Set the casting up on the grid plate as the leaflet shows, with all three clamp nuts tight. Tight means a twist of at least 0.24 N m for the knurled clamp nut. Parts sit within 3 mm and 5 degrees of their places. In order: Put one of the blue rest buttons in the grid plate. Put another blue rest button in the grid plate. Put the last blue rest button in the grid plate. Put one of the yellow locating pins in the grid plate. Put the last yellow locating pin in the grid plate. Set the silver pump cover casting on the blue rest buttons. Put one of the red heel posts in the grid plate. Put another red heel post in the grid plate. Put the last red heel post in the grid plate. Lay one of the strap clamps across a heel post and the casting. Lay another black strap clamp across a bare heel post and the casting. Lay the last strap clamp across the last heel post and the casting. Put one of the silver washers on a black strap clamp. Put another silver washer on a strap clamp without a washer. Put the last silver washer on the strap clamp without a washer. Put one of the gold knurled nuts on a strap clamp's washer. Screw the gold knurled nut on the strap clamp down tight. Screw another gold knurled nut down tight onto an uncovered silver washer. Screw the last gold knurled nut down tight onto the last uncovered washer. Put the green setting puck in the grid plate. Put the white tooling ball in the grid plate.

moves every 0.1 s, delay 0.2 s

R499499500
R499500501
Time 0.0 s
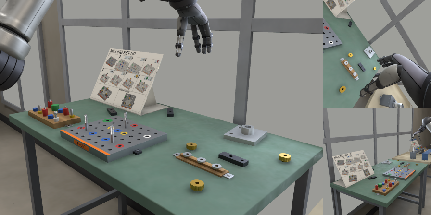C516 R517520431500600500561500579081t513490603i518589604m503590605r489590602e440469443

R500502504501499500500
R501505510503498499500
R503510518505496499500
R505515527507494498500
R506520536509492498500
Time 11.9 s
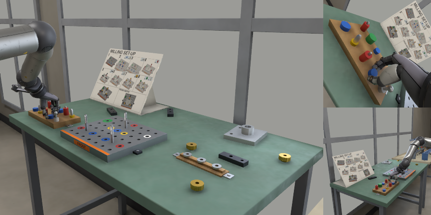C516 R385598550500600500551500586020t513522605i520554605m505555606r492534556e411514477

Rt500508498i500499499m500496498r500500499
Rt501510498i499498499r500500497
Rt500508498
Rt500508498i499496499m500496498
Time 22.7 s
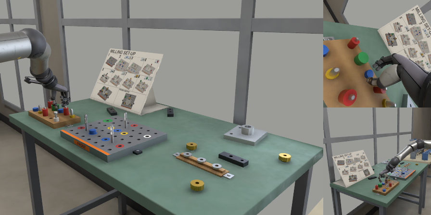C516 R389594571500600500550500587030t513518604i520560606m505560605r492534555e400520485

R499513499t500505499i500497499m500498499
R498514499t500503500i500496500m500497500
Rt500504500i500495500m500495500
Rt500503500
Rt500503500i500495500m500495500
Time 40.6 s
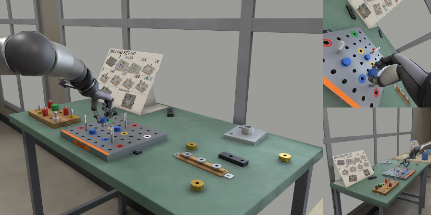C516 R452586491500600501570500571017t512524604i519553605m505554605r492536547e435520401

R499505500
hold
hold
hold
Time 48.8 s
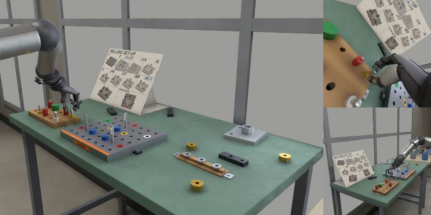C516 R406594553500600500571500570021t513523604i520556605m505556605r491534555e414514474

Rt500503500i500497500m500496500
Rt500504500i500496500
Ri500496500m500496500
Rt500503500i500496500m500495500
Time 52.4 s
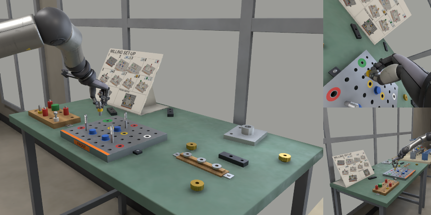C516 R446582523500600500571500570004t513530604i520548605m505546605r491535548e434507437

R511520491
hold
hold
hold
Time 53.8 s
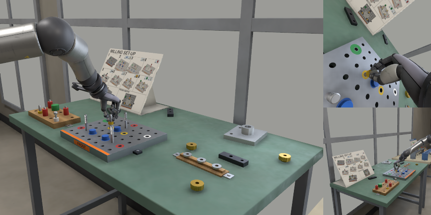C516 R453591518500600500571500570004t513530604i520547606m505546605r491536547e436512434

R499506500
R499507499
R498506499
R498505499
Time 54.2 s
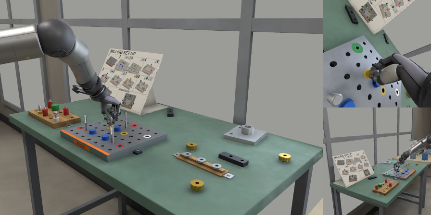C516 R453594518500600500571500570004t513530604i520547606m505546605r491536547e436513435

R499502500
Rt500507498i499494498
Rt500508497i499494497
Rt500509497i499493497
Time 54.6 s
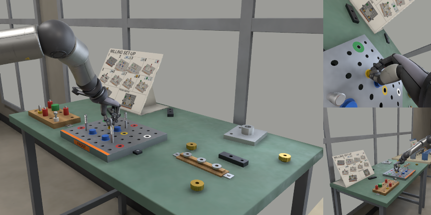C516 R453595518500600500571500570004t513530604i520547605m505546605r491536547e436513435

hold
Rt500508498i499495498
Rt500503499i499498499m500499499
Rt500499500i500501500m500501500
Rt500498500i500502500m500502500
Rt500497500i500503500m500504500
Rt500496500i500504500m500505500
Rt500496500i499506500m500507500r500499503
Rt500498500r500499504
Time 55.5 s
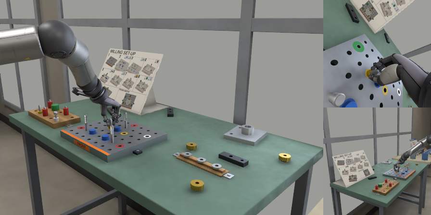C516 R453595518500600500571500570010t513527604i521550605m505549605r491536547e436513436

Ri500503500r500499504
Rr500499505
hold
Rr500499504
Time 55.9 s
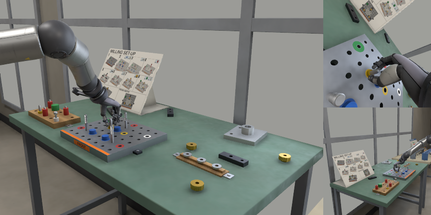C516 R453595518500600500571500570018t513524604i520555605m505554605r491535551e436513436

hold
hold
R499485500t500499500m500501500
R497469501
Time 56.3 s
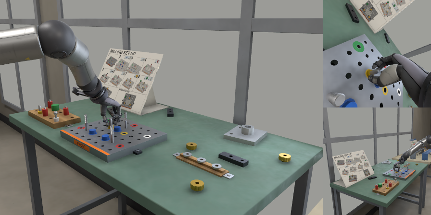C516 R453595518500600500571500570018t513524604i520555605m505555605r491534555e436513436

R490451505
R480443510
R464450519e492477509
R450463527e489481523
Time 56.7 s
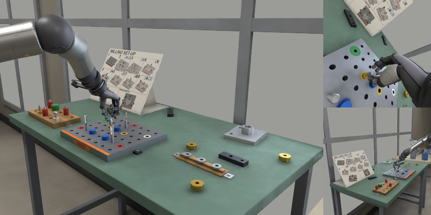C516 R451584519500600501571500570019t513523604i520555605m505556605r491534555e435508433

R439479533e486485536
R433490537e482488546
R431496538e478491551
R430499538e474494553
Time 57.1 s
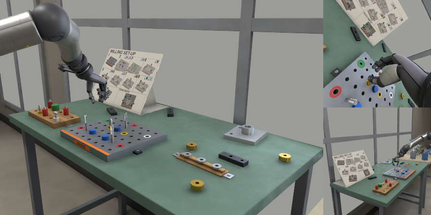C516 R435575528500600500571500570019t513523604i520555605m505556605r491534555e432503442

R430500538e470497553
R430499538500500500500e466499552
R429499538e462502552
R429499538
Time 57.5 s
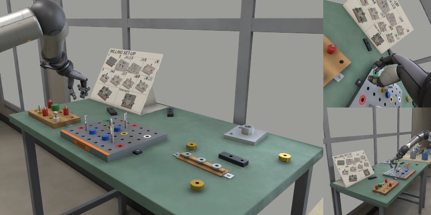C516 R411575542500600500571500570019t513523604i520555605m505556605r491534555e423501459

R430500538
R430500538
R430500538
R431503537
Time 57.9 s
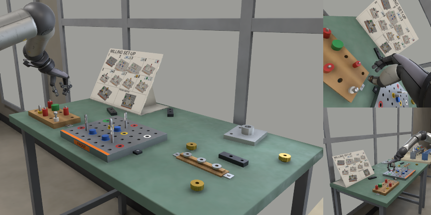C516 R392575553500600500571500570019t513523604i520555605m505556605r491534555e410502474

R435515534
R443527529
R460535521
R477535512
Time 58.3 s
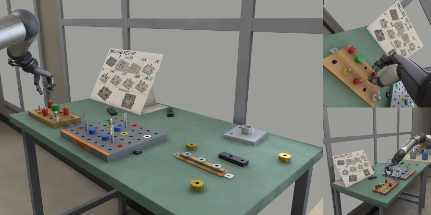C516 R372578564500600499571500570019t513523604i520555605m505556605r491534555e393509486

R490526505
hold
hold
hold
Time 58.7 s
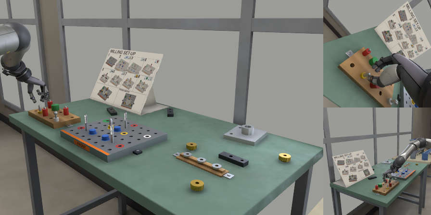C516 R367588567500600500571500570019t513523604i520555605m505556605r491534555e386516490

hold
hold
R500507499
R500516499
R500522498
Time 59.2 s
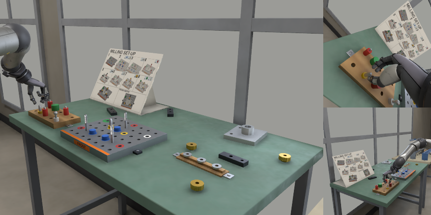C516 R367588567500600500571500570019t513523604i520555605m505556605r491534555e386516490

R500523499
R500516498
R500509499
hold
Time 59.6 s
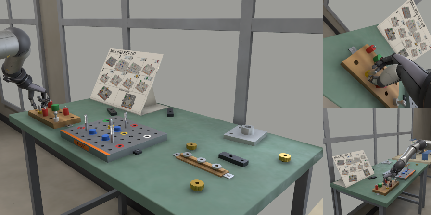C516 R367595567500600500571500570019t513523604i520555605m505556605r491534555e385520490

Rt500503500i500496500m500496500
Rt500504500i500495500m500495500
hold
Rt500503500i500495500m500495500
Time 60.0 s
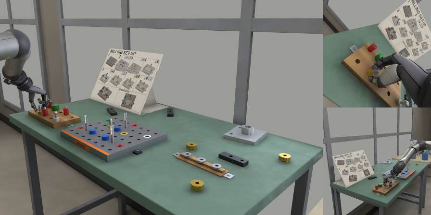C516 R367596567500600500571500570015t513525604i520552605m505553605r491534555e385521490

Rt500503500i500495500m500495500
Rt500503500i499495500m500495500
Rt500503500i499494500m500495500
Rt500501499i499498499m500499499
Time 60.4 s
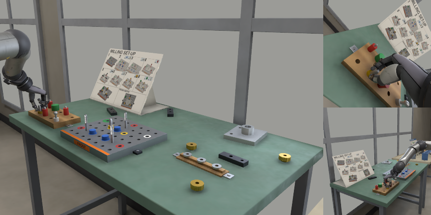C516 R367596567500600500571500570007t513528604i520547606m505548606r491534555e385521490

Rt501506498i499497498m500498498r500500499
Rt501511496i499496497m500496497r500500497
hold
Ri499495498
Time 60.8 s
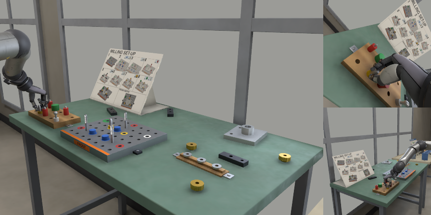C516 R367596567500600500571500570005t513529604i520547605m505547605r491534554e385521490

Rm499495498r500500498
Rr500500498
Rr500500498
Rr500500498
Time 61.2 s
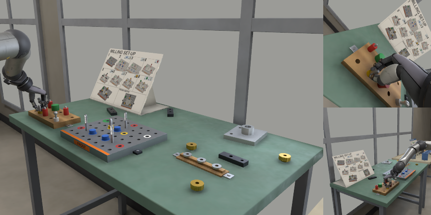C516 R367596567500600500571500570004t513530604i520547605m505547605r491534551e385521490

hold
R499497499r500501498
R499490499
R500481499
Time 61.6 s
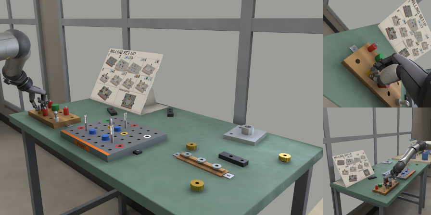C516 R367596567500600500571500570004t513530604i520547605m505547605r491534549e385521490

R502470498r500501498
R507461495
R520457486
R536457477
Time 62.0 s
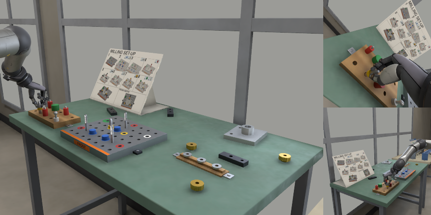C516 R367589567500600500571500570004t513530604i520547605m505547605r491536547e387516489

R549466468
R558476462
R562487459e555481460
R564493459
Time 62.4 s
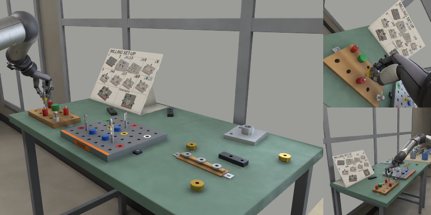C516 R380578559500600500571500570004t513530604i520547605m505547605r491536547e400505481

R565497458
R565498458
R564499458
R564499458
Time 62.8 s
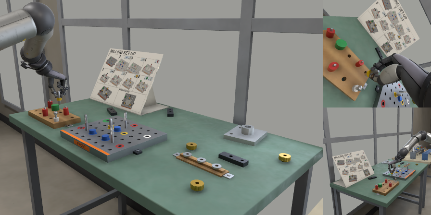C516 R403576544500600500571500570004t513530603i520547605m505547605r491536547e416501467

R564499458
R564499458e532506444
R564500458t500509498r500501500
R564500458
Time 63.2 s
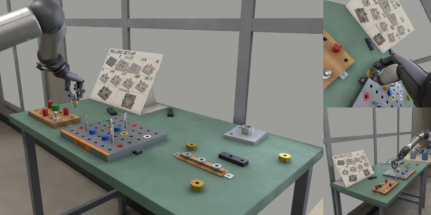C516 R421576533500600500571500570004t513530603i520547605m505547605r491536547e427500451

R564500459
R564500459
R564502459
R563507459
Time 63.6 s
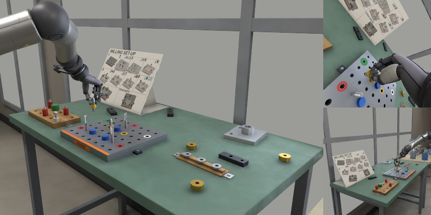C516 R441576520500600500571500570004t512530604i520547605m505547605r491537547e434504433

R560516461
R554526465e506523473
R539532475
R523533484
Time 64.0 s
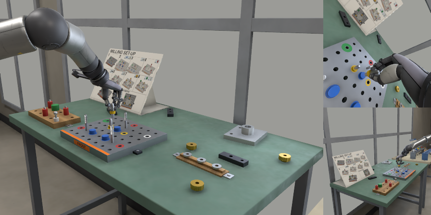C516 R460580508500600500571500570004t512530604i520547605m505547605r491537547e436509421

R509524493
hold
hold
hold
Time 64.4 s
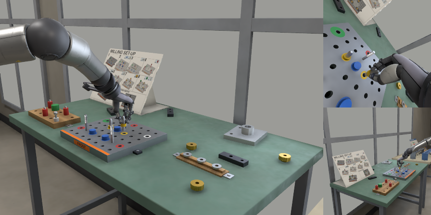C516 R466589504500600500571500570004t512530604i520547605m505547605r491537547e437513420

hold
R499500500
R500501500
R500503501
R500505501
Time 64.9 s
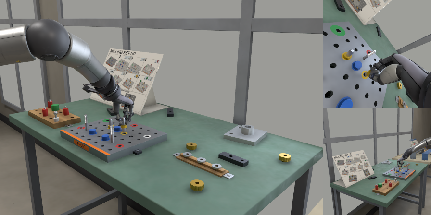C516 R466589503500600500571500570004t512530604i520547605m505547605r491537547e437513420

R500506500
R499507500
R499507500
R499507501
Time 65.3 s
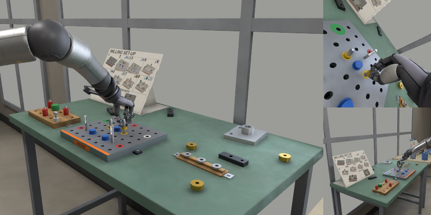C516 R467591504500600500571500570004t512530604i520547605m505547605r491537547e437513421

R499507501
R499507501
R499507500
R499505500t499509497
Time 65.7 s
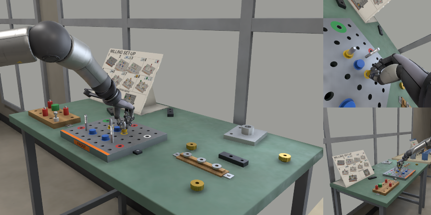C516 R467594504500600500571500570004t512530604i520547605m505547605r491537547e437514422

hold
R499501500
hold
hold
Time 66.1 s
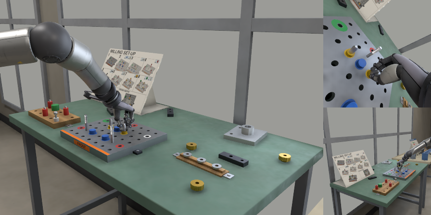C516 R467595504500600500571500570004t512530604i520547605m505547605r491537547e437514423

Rt500505498i499498499m500497498
Rt500501500i500499500m500499500
Rt500499500i500501500m500501500
Rt500497500i500503500m500503500
Rt500496500i500504500m500504500
Rt500495500i500506500m500507500r500499502
Rt501497500i500505500m500507500r500498505
Rm501507501r500498505
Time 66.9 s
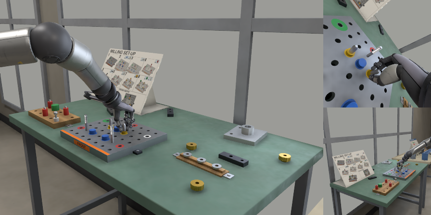C516 R467596504500600500571500570013t512526604i520551605m505550605r491536547e437515423

Rm501502500r500498505
Rr500499504
Rm500498500
Rr500500502
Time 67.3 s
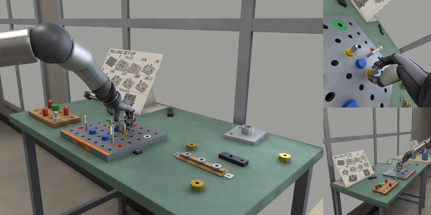C516 R467596504500600500571500570018t512524604i520554605m506556605r491534553e437515423

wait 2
R503490497500501500500t500499500i500501500m500501500
R510481492500502500500
R523476482500505500500
R535476473500508500500t500495500i500505500m500505500
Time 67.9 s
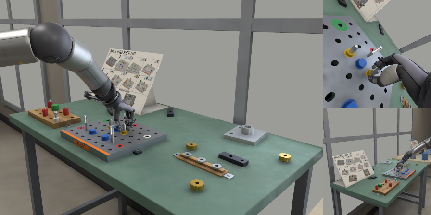C516 R467595504500600500571500570018t512524604i520555605m505555605r491534555e437514422

R545482466500510500500t500487500i500513500m500513500
R550487463500511500500t500484500i500516500m500515500
R552493462500512500500t500488500
R553496461500512500500m500506500
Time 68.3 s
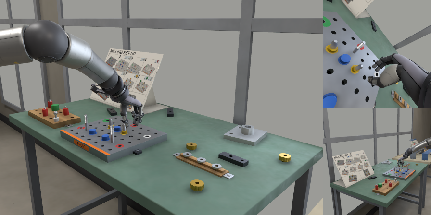C516 R478588495500600500577500564034t512516604i520563605m505563605r491534555e437514414

R552498461500512500500
R550498463500511500500
R542499468500509499500
R533499476500507499500
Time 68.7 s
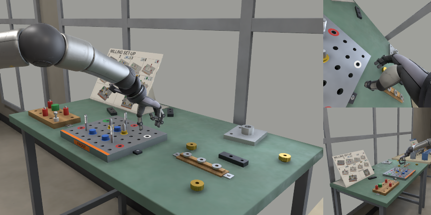C516 R494587483499600500584500554052t512507604i520572605m505572605r491534555e437516411

R520499485
hold
hold
hold
